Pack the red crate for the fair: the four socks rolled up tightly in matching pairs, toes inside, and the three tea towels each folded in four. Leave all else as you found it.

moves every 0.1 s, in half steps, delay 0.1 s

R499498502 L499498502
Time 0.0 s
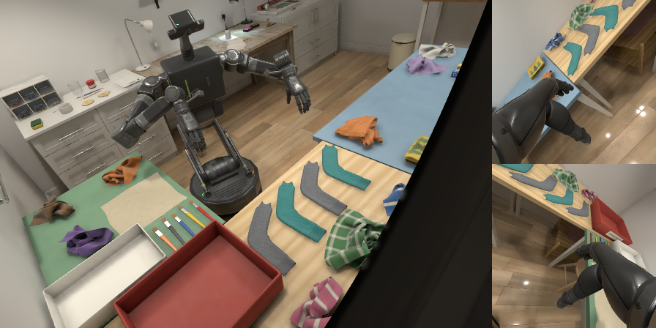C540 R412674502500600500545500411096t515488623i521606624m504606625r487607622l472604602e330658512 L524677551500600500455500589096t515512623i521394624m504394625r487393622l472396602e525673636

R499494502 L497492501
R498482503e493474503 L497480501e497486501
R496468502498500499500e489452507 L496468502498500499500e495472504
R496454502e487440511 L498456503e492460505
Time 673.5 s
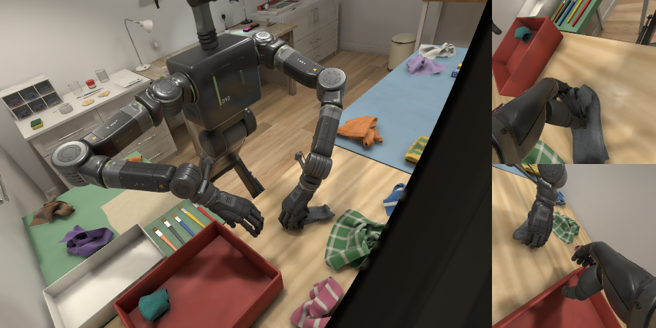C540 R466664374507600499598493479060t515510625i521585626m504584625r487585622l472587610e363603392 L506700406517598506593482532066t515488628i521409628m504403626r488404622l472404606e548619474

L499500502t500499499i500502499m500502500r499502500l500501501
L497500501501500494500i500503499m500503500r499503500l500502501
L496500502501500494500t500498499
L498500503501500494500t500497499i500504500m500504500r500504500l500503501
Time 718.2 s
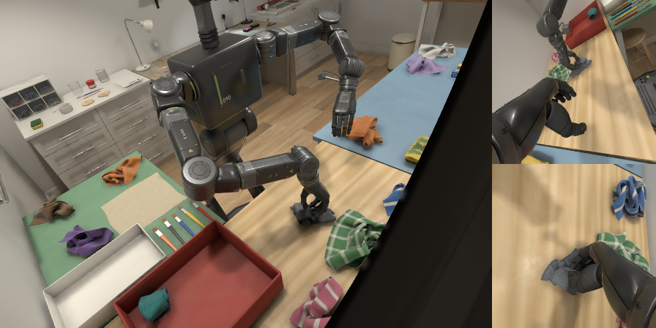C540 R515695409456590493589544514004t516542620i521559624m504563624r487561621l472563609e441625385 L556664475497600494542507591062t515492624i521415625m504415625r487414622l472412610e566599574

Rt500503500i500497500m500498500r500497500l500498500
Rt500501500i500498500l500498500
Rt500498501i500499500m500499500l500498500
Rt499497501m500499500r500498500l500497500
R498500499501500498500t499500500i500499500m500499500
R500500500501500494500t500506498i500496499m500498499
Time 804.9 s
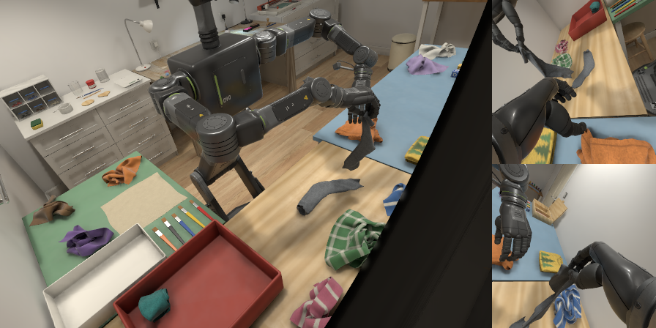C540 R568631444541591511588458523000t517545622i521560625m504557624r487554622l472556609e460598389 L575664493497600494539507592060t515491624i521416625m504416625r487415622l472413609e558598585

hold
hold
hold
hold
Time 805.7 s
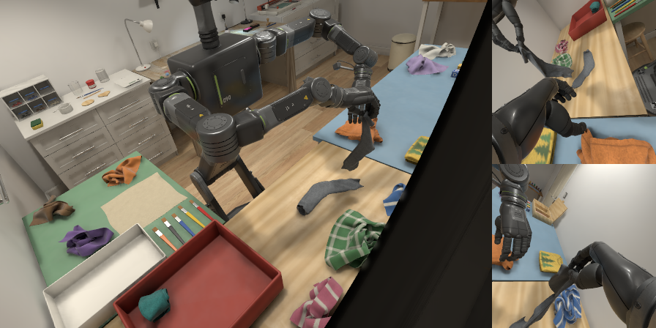C540 R568631444541591511588458523000t517545622i521560625m504557624r487554622l472556609e460598389 L575664493497600494539507592060t515491624i521416625m504416625r487415622l472413609e558598585

R498500503492484498500
R498502503491480499500
R500500504489478498500
R500502504488476500500
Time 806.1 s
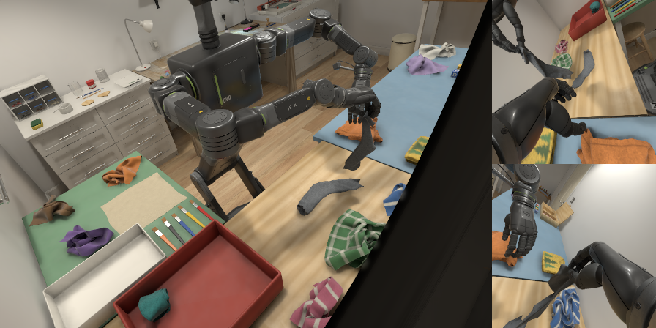C540 R568632444540591511584459535000t517545622i521560625m504557624r487554622l472556609e461594390 L575664493497600494539507592060t515491624i521416625m504416625r487415622l472413609e558598585

R499502506488476500500
R501502505488476497500
R500504504488476497500
R500502504489474498500
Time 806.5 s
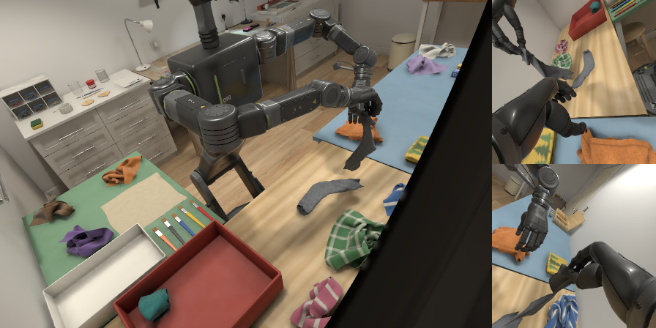C540 R569632445539592509576462552000t517545622i521560625m504557624r487554622l472556609e463592391 L575664493497600494539507592060t515491624i521416625m504416625r487415622l472413609e558598585

R500502504489474498500
R499504506487476499500
R499502506487476499500
R500502504487476499500
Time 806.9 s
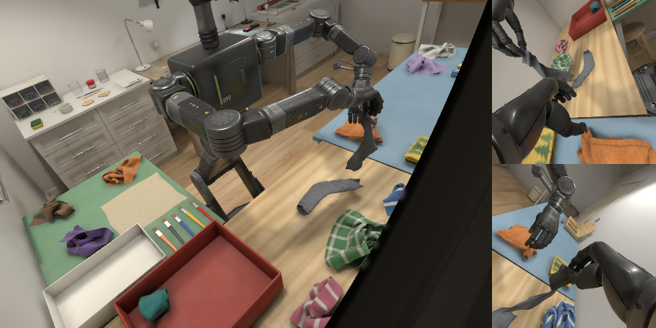C540 R569634447538592509565467568000t517545622i521560625m504557624r487554622l472556609e465598393 L575664493497600494539507592060t515491624i521416625m504416625r487415622l472413609e558598585

R500502504488476497500
R500502504488474497500
R499502506488474500500
R501504505488476500500
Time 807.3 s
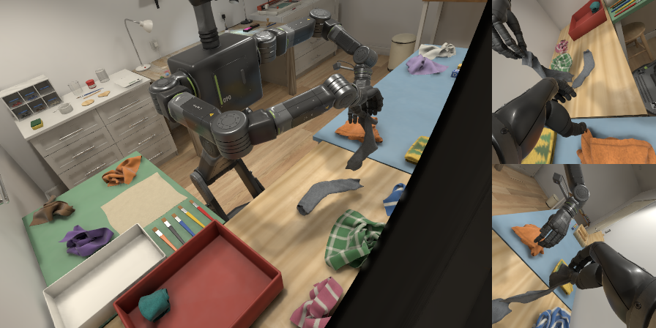C540 R570634448538592507550473582000t517545622i521560625m504556624r487554622l472556609e469601396 L575664493497600494539507592060t515491624i521416625m504416625r487415622l472413609e558598585

R501502505487476499500
R500502504487476499500e522492522
R499502506487476499500e520482521
R499502506488476497500e524478522
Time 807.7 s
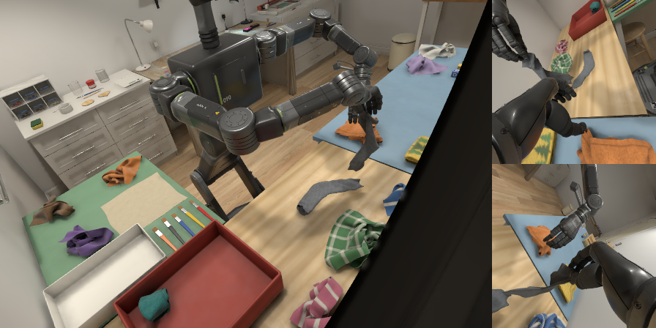C540 R570636449537593505534481592000t517545622i521560625m504556624r487554622l472556609e473602400 L575664493497600494539507592060t515491624i521416625m504416625r487415622l472413609e558598585

R500502504489476498500
R500502504488476500500
R499502506487476499500
R499502506487476499500
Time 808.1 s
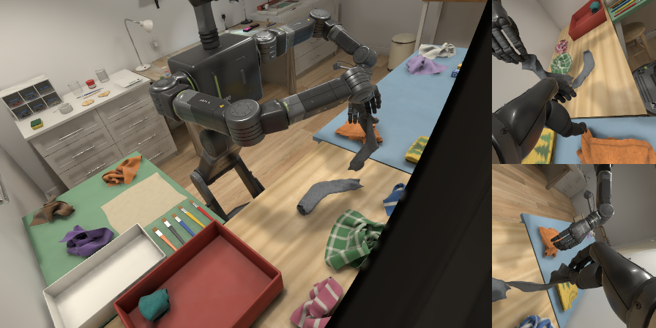C540 R571637450537593504517489598000t517545622i521560625m504556624r487554622l472556609e477599405 L575664493497600494539507592060t515491624i521416625m504416625r487415622l472413609e558598585

R498502503488478500500
R498502503491480499500
R498500503492484498500
R498500503494488499500
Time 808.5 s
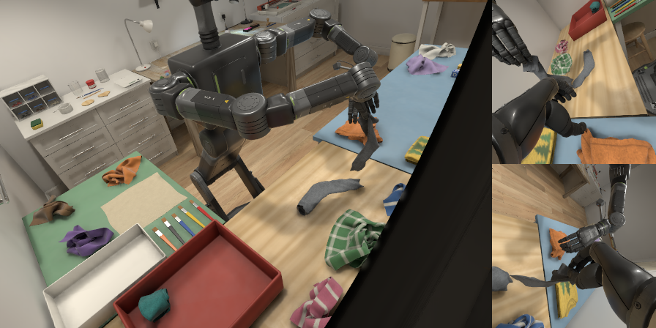C540 R571638451537593502500497600000t517545622i521560625m504556624r487554622l472556609e481598410 L575664493497600494539507592060t515491624i521416625m504416625r487415622l472413609e558598585

hold
hold
hold
hold
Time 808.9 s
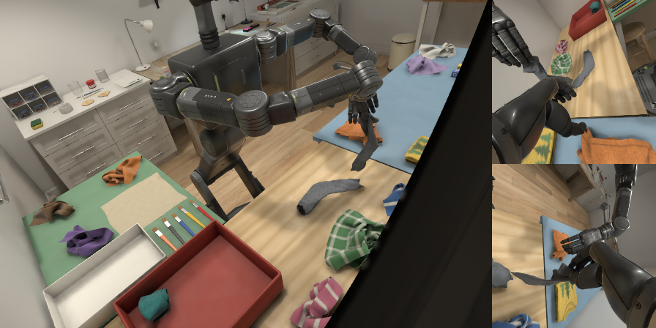C540 R571638451537593502495500600000t517545622i521560625m504556624r487554622l472556609e482598412 L575664493497600494539507592060t515491624i521416625m504416625r487415622l472413609e558598585

hold
R496496500
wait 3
R497498501
R497498501502502501500
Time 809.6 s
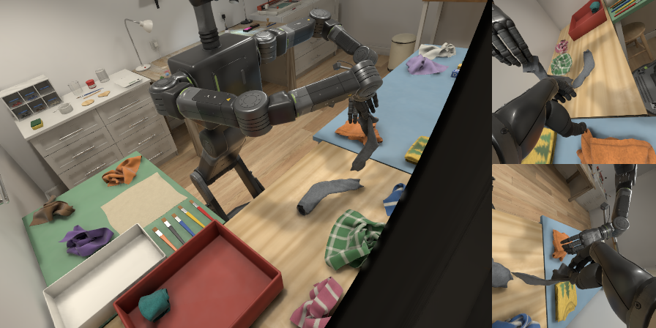C540 R571638451537593502495500600000t517545622i521560625m504556624r487554622l472556609e482598412 L575664493497600494539507592060t515491624i521416625m504416625r487415622l472413609e558598585

R497498501504504505500
R498498499508508507500
R498500499511512509500
R498500496514514511500
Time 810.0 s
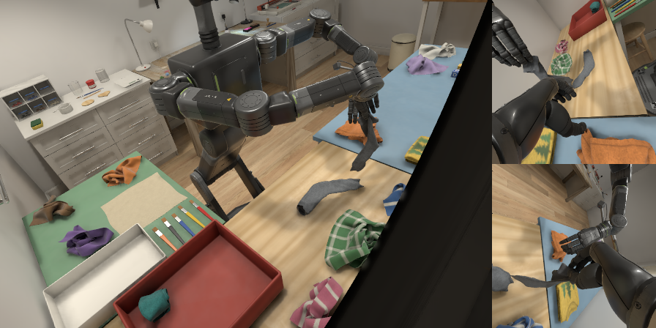C540 R571638451534594504500496600000t517545622i521560625m504556624r487554622l472556609e483598413 L575664493497600494539507592060t515491624i521416625m504416625r487415622l472413609e558598585

R498500496515516514500
R499500495515518514500e508500507
R500498496517518515500
R499498495516518512500
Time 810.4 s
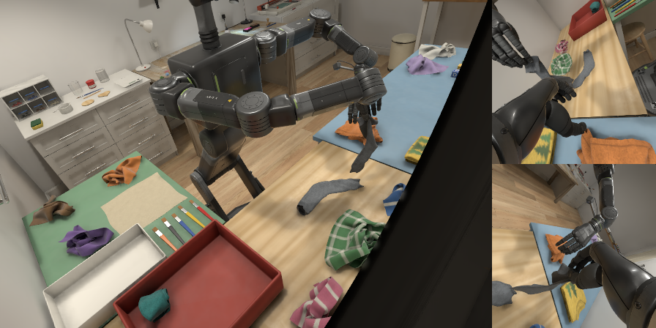C540 R571639450525596511513485598000t517545622i521560625m504556624r487554622l472556609e483600413 L575664493497600494539507592060t515491624i521416625m504416625r487415622l472413609e558598585

R498500496516516512500
R499500495517516515500
R499502497517518515500
R499502497515518514500
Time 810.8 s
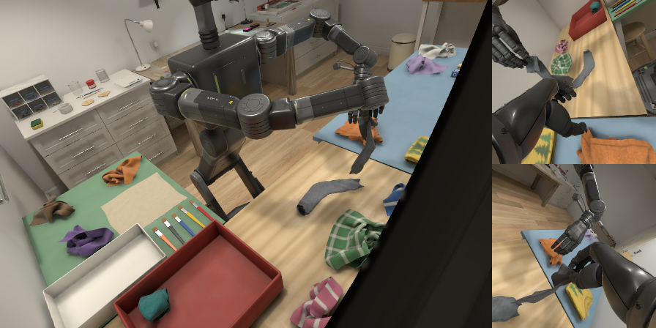C540 R572639450517596521527475593000t517545622i521560625m504556624r487554622l472556609e483601414 L575664493497600494539507592060t515491624i521416625m504416625r487415622l472413609e558598585

R498500496515516514500
R499500495517516515500
R498500496516518512500
R498500496516518512500
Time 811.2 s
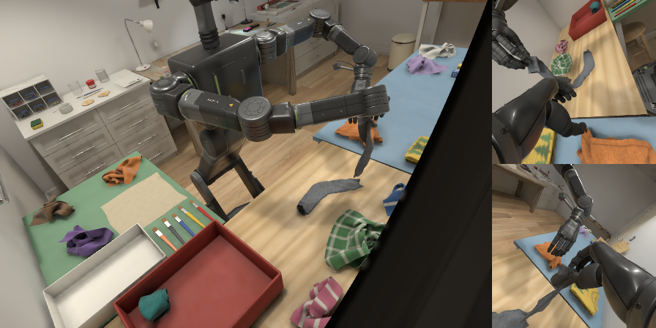C540 R572640449510595530541468586000t517545622i521560625m504556624r487554622l472556609e483604414 L575664493497600494539507592060t515491624i521416625m504416625r487415622l472413609e558598585

R499500495515516514500
R498502496515516514500
R497502498513516513500
R498500496513514510500
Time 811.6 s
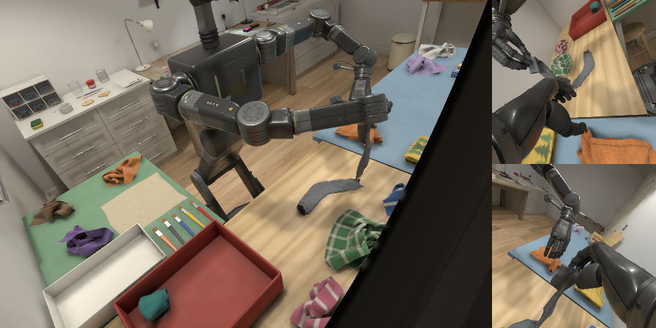C540 R572640449505592540555464576000t517545622i521560625m504556624r487554622l472556609e482606413 L575664493497600494539507592060t515491624i521416625m504416625r487415622l472413609e558598585

R498498496509510508500
R497498498507506504500
hold
R497498501500500500500
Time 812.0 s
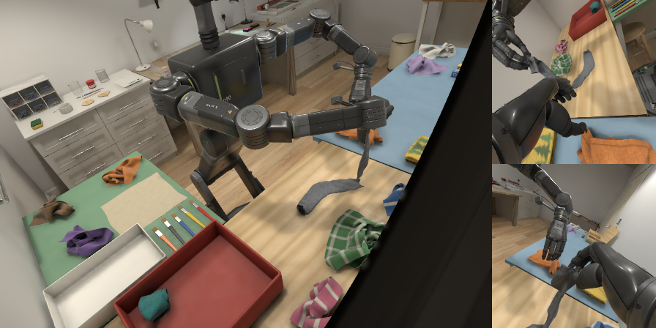C540 R572640448503589545561462570000t517545622i521560625m504557624r487554622l472556609e481608412 L575664493497600494539507592060t515491624i521416625m504416625r487415622l472413609e558598585

hold
hold
hold
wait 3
R505504499
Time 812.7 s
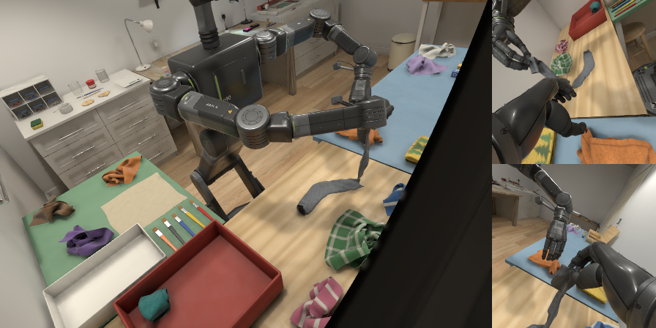C540 R572640449503589545561463570000t517545622i521560625m504557624r487554622l472556609e481608412 L575664493497600494539507592060t515491624i521416625m504416625r487415622l472413609e558598585

R515512498
R518520497
R514524497
R496522495497500501500
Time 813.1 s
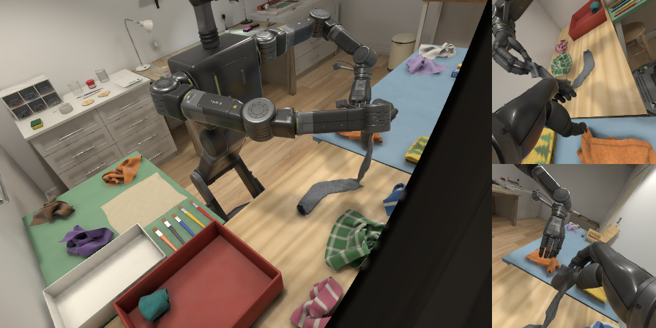C540 R575644448503589545561463570000t517545622i521560625m504557624r487554622l472556609e485608419 L575664493497600494539507592060t515491624i521416625m504416625r487415622l472413609e558598585

R476518493
R456518483496500502500e456522429
R448516482e448516427
R447518487496502502500
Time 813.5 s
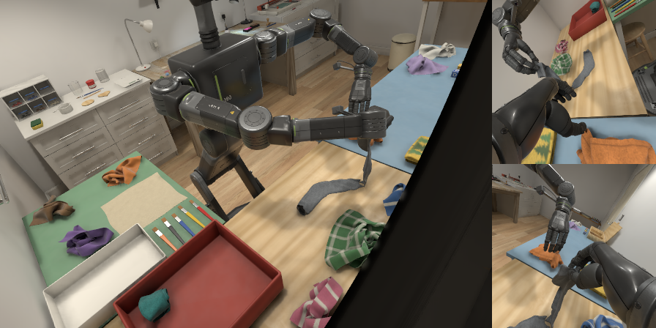C540 R570649445501590543561465571000t517545622i521560625m504557624r487554622l472556609e482611414 L575664493497600494539507592060t515491624i521416625m504416625r487415622l472413609e558598585

R451518492496502502500
R455520494495502504500
R456522495493502503500
R459524494493502503500
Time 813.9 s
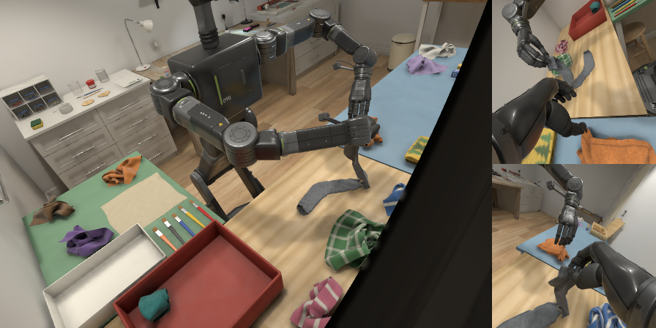C540 R561653443500592540563469571000t517545622i521560625m504557624r487554622l472556609e472614401 L575664493497600493539507592060t515491624i521416625m504416625r487415622l472413609e558598585

R459526491493502503500
R459526494493502503500
R459526494493504503500
R461526495493504503500
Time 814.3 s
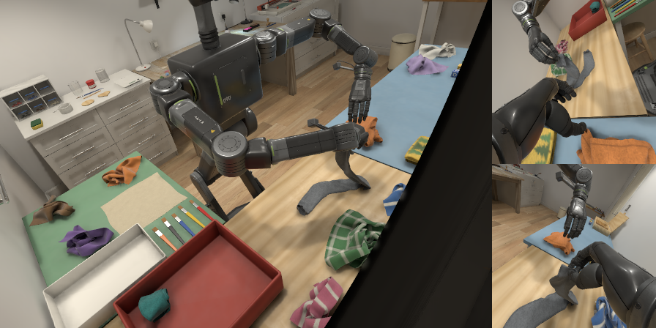C540 R552659442499594535565474571000t517545622i521560625m504557624r487554622l472556609e464616395 L575664493497600494539507592060t515491624i521416625m504416625r487415622l472413609e558598585

R461526495492504502500
R461528495490502501500e473492479
R462528493487502502500
R464528494487504502500
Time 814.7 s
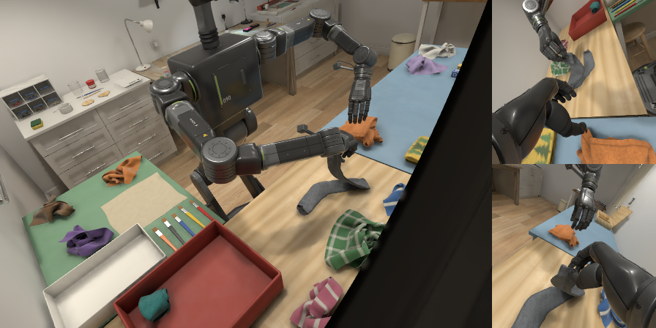C540 R545666440498596529567480571000t517545622i521560625m504557624r487554622l472556609e457616390 L575664493497600494539507592060t515491624i521416625m504416625r487415622l472413609e558598585

R465528495487504502500
R467528497490504501500
R470524496490502501500
R474520496493502500500
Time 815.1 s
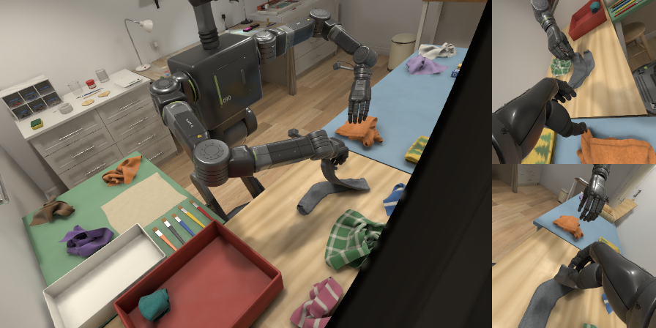C540 R538672439498598521570487570000t517545622i521559625m504557624r487554622l472556609e452614386 L575664493497600494539507592060t515491624i521416625m504416625r487415622l472413609e558598585

R483514497495502501500
R491506499
R496500500
hold
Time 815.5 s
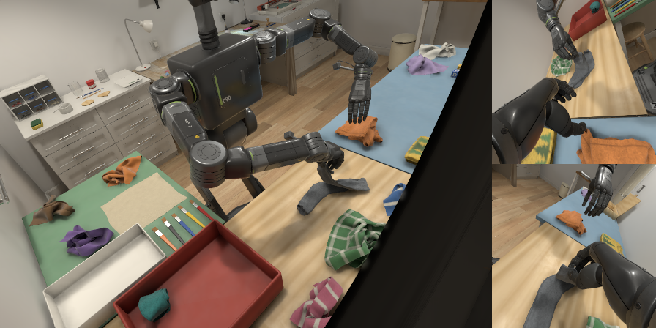C540 R535675439497598517570490570000t516545622i521559625m504557624r487554622l472556609e450614385 L575664493497600494539507592060t515491624i521416625m504416625r487415622l472413609e558598585

hold
R495494501
R489488503
R484484504
R479484504
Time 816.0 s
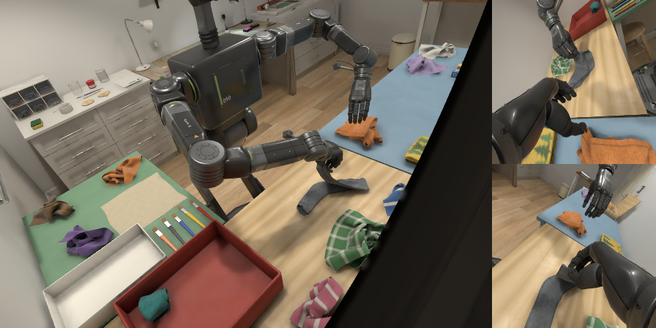C540 R534674439497598517570490570000t516545622i521559625m504557624r487554622l472556609e450613385 L575664493497600494539507592060t515491624i521416625m504416625r487415622l472413609e558598585

R475488503
R473492502498500499500
R471496501496502500500e483482490
R471498501496504500500e483478490
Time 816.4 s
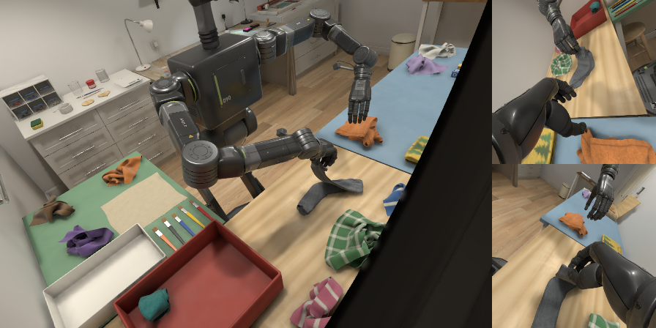C540 R529672440497599516571490570000t516545622i521559625m504557624r487554622l472556609e446611383 L575664493497600494539507592060t515491624i521416625m504416625r487415622l472413609e558598585

R472500500496504500500e485480491
R474502501497504501500
R479504499497502501500
R484504500
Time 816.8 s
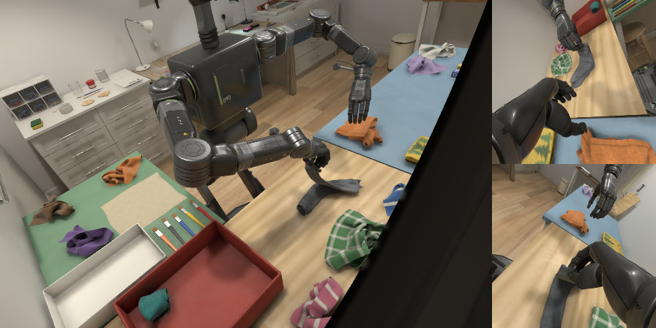C540 R524673440498599513573493568000t516545622i521559625m504557624r487554622l472556609e442607380 L575664493497600494539507592060t515491624i521416625m504416625r487415622l472413609e558598585

hold
R496498500500502500500
R498498499
hold
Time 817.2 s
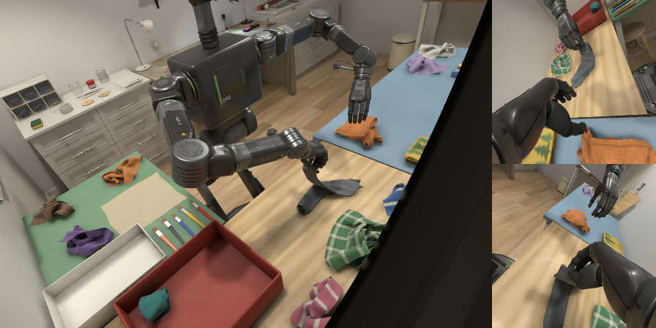C540 R522673440498599513573493568000t516545622i521559625m504557624r487554622l472556609e441607380 L575664493497600494539507592060t515491624i521416625m504416625r487415622l472413609e558598585

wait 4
R498500499
hold
R498498499
hold
R501492498
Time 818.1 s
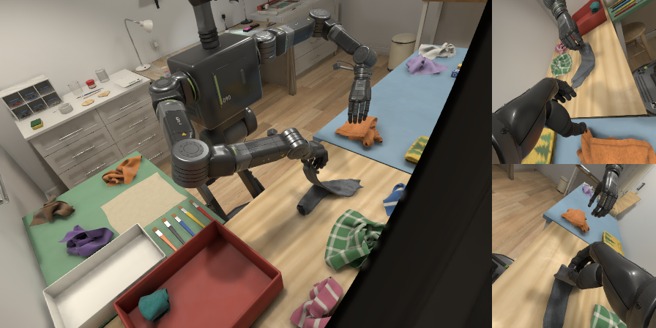C540 R523673439498599513573493568000t516545622i521559625m504557624r487554622l472556609e441607380 L575664493497600494539507592060t515491624i521416625m504416625r487415622l472413609e558598585

R508484495503498499500
R517474494505498499500
R525464494508498498500
R530458492509498496500
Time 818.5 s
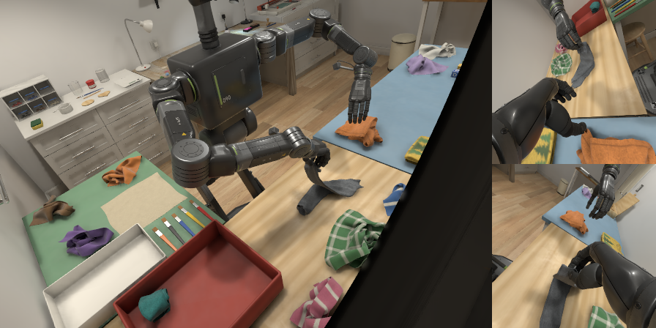C540 R525670439498599514573491568000t516545622i521559625m504557624r487554622l472556609e442607380 L575664493497600493539507592060t515491624i521416625m504416625r487415622l472413609e558598585

R534454495509498496500
R537454497511498497500
R539454498511496497500e528498512
R539456500512496496500e529498513
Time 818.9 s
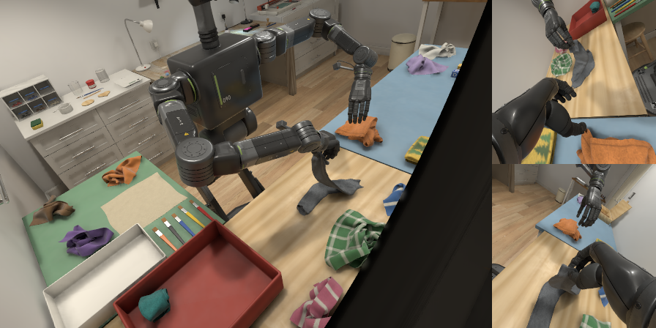C540 R532661438500598522571485569000t516545622i521559625m504557624r487554622l472556609e445608382 L575664493497600494539507592060t515491624i521416625m504416625r487415622l472413609e558598585

R540456503512498496500
R539462505511498497500
R539462505509498496500
R540460508509496496500
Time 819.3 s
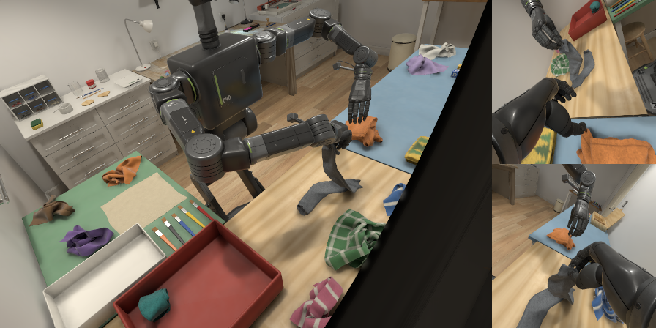C540 R541653439501595530569477569000t516545622i521559625m504557624r487554622l472556609e451608385 L575664493497600494539507592060t515491624i521416625m504416625r487415622l472413609e558598585

R542458511508496498500
R544460517508496498500
R545462518508496498500
R544468520508496498500
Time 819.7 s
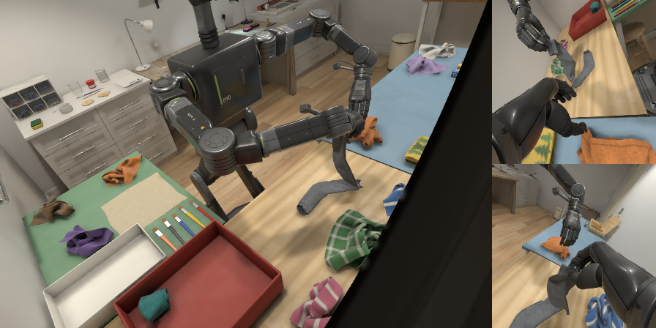C540 R551644441502593536567472569000t516545622i521559625m504557624r487554622l472556609e460608390 L575664493497600494539507592060t515491624i521416625m504416625r487415622l472413609e558598585

R546474521509496496500e551494540
R549484520509498496500
R550490518507500497500
R548498522507500497500
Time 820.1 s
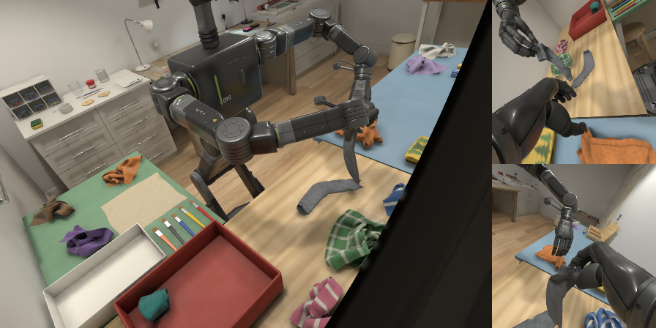C540 R562639446502590543564466569000t517545622i521559625m504557624r487554622l472556609e470607398 L575664493497600494539507592060t515491624i521416625m504416625r487415622l472413609e558598585

R549500523505500496500
R549502520505500496500
R547502519
R539504517504500498500
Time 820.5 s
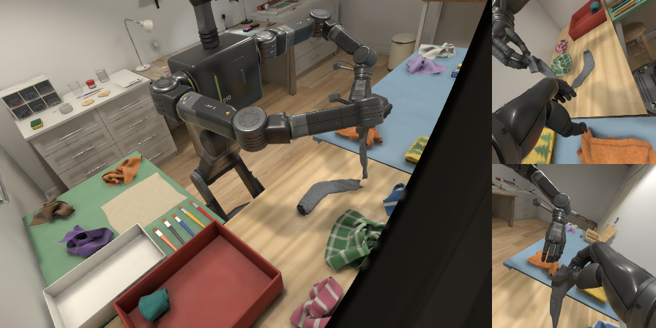C540 R573639450504589546563462567000t517545622i521559625m504557624r487554622l472556609e481608411 L575664493497600494539507592060t515491624i521416625m504416625r487415622l472413609e558598585

R528502515
R514502508501500498500
hold
R497498498
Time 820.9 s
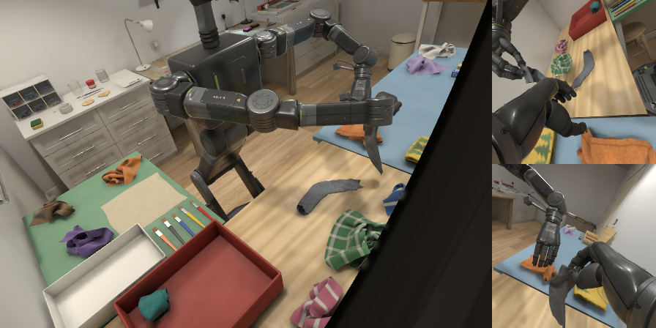C540 R580640454505587548563460567000t517545622i521559625m504557624r487554622l472556609e489605427 L575664493497600494539507592060t515491624i521416625m504416625r487415622l472413609e558598585

hold
hold
hold
hold
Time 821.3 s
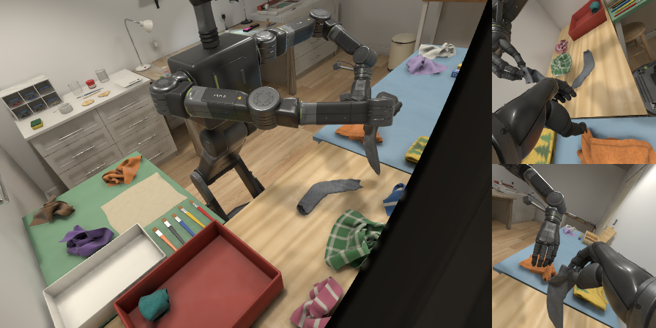C540 R580640453505587548563460567000t517545622i521559625m504557624r487554622l472556609e490604428 L575664493497600494539507592060t515491624i521416625m504416625r487415622l472413609e558598585

hold
hold
hold
hold
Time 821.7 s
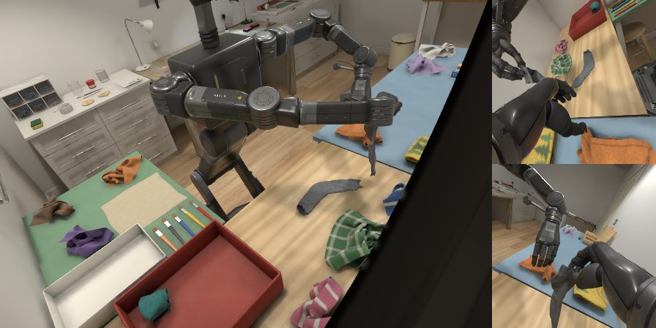C540 R580640453505587548563460567000t517545622i521559625m504557624r487554622l472556609e490604428 L575664493497600494539507592060t515491624i521416625m504416625r487415622l472413609e558598585

hold
hold
hold
hold
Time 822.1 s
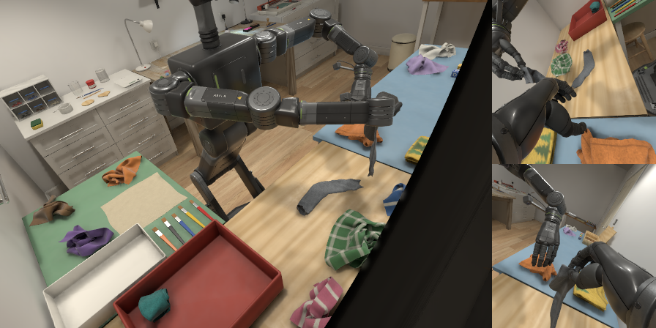C540 R580640453505587548563460567000t517545622i521559625m504557624r487554622l472556609e490604428 L575664493497600494539507592060t515491624i521416625m504416625r487415622l472413609e558598585

hold
hold
hold
hold
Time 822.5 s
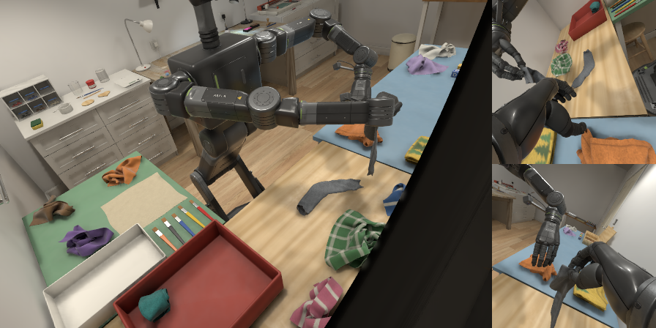C540 R580640453505587548563460567000t517545622i521559625m504557624r487554622l472556609e490604428 L575664493497600494539507592060t515491624i521416625m504416625r487415622l472413609e558598585

hold
hold
hold
hold
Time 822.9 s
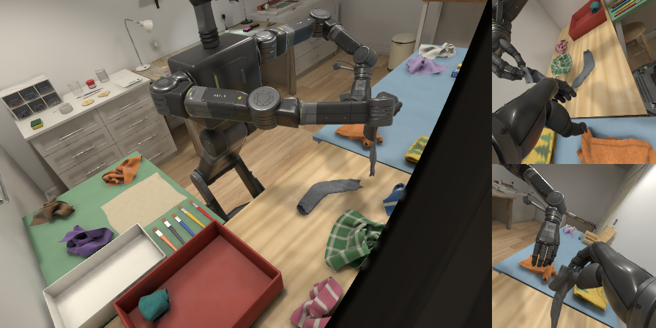C540 R580640453505587548563460567000t517545622i521559625m504557624r487554622l472556609e490604428 L575664493497600494539507592060t515491624i521416625m504416625r487415622l472413609e558598585

hold
hold
hold
hold
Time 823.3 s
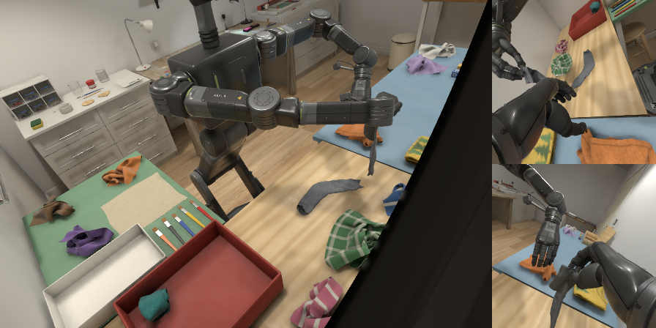C540 R580640453505587548563460567000t517545622i521559625m504557624r487554622l472556609e490604428 L575664493497600494539507592060t515491624i521416625m504416625r487415622l472413609e558598585

hold
hold
hold
hold
